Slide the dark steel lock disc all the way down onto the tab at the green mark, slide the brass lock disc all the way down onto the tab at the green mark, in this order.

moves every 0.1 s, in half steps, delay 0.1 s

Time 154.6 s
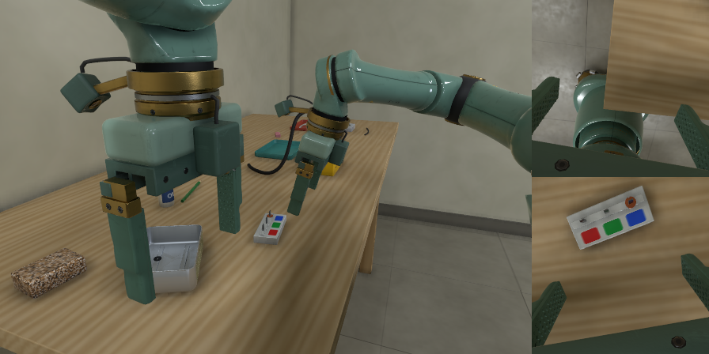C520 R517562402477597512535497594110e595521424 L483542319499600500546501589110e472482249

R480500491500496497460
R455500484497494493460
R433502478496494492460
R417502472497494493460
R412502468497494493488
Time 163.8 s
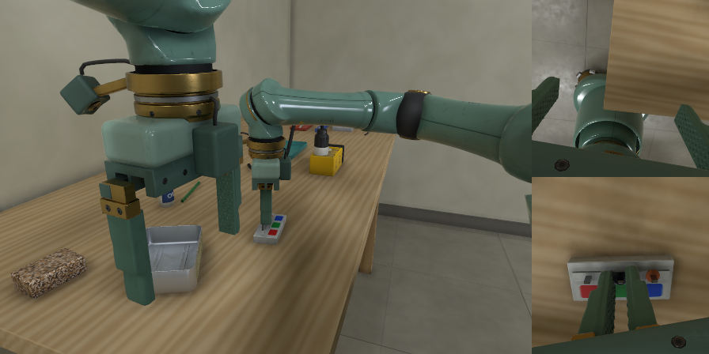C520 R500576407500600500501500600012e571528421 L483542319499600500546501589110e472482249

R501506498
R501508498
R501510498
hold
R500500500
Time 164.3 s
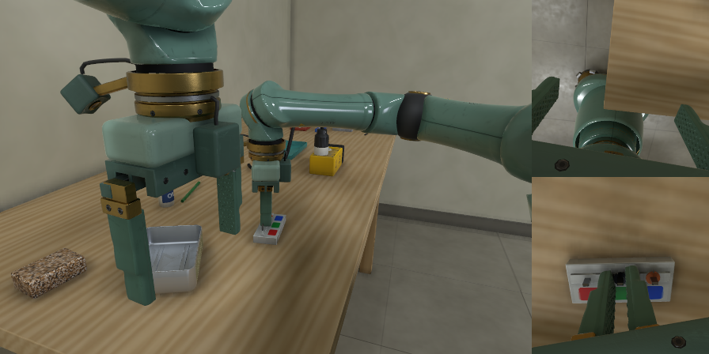C520 R500577407499600501501499600012e571528421 L483542319499600500546501589110e472482249

hold
hold
hold
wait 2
R503500500498500499510
R503500500498502499506
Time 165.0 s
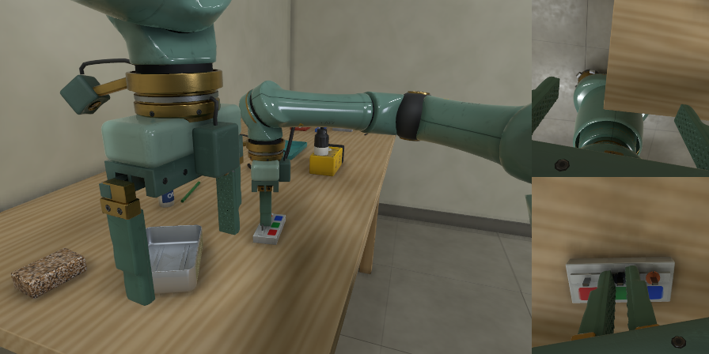C520 R500577407500600500501500600012e571528421 L483542319499600500546501589110e472482249

hold
R501500498
R501490498
R501472498
R494456491500484503500
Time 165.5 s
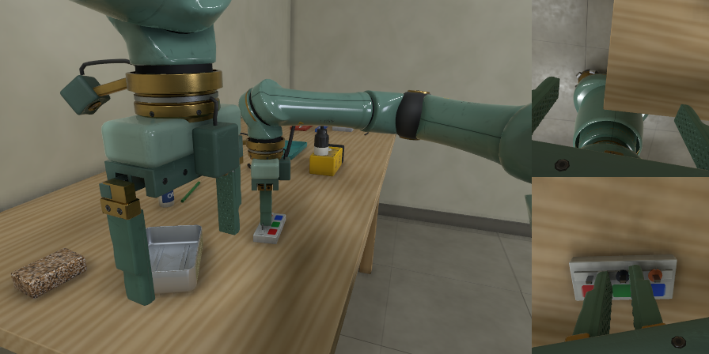C520 R500575407500600500502500600018e571527421 L483542320499600500546501589110e472482249

R479452478502460501500
R458464459500444500500
R439484438500438500500
R428498428500436500500
R425502426502438501500
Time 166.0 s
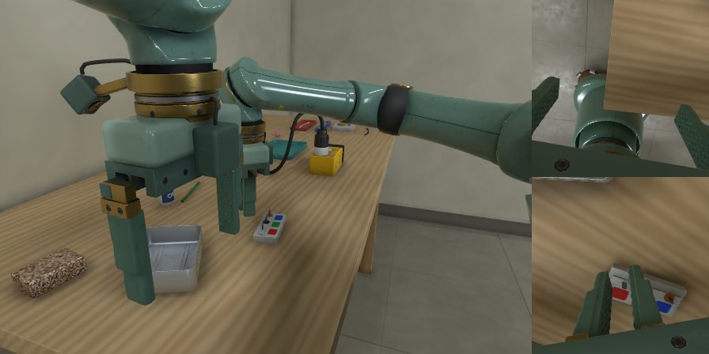C520 R489567396500600500459500591018e561524417 L483542319499600499546501589110e472482249

R426502424502438501500
R426500424500438503500
R427500427500438503500
R428502428500438503500
R435502435500438503500
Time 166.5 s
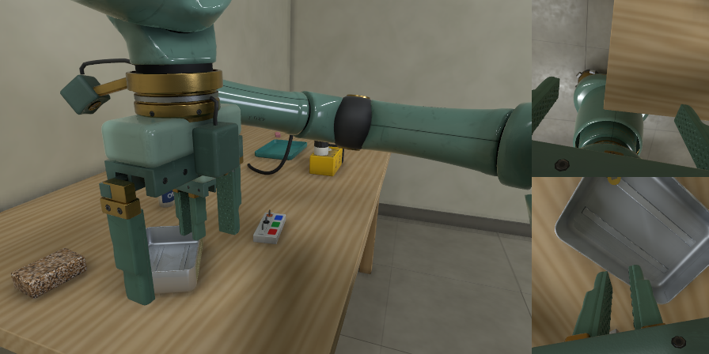C520 R469568376500600500415500552018e538527402 L483542319499600499546501589110e472482249

R446500445500438503500
R458500459500438503500e461518441
R472500471500438503500e473520455
R483500483500452503500
R492500494500478503500
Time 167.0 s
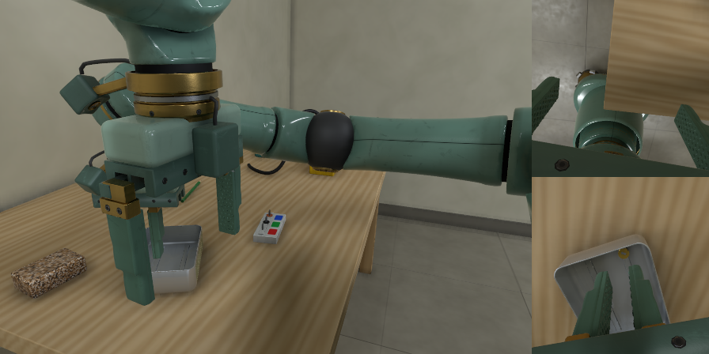C520 R457568363501600499400501497018e525531384 L483542319499600500546501589110e472482249

hold
R503498500502500501500
hold
hold
R502522501
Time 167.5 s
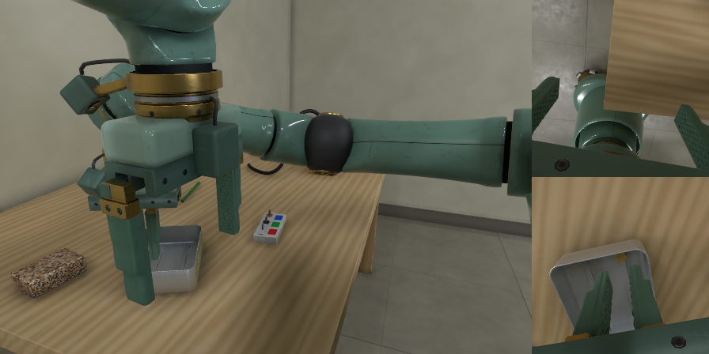C520 R457568363500600500400500491018e524532383 L483542319499600500546501589110e472482249

R502542501
R500542500500502500500
R500528500
R503514500
R503504500
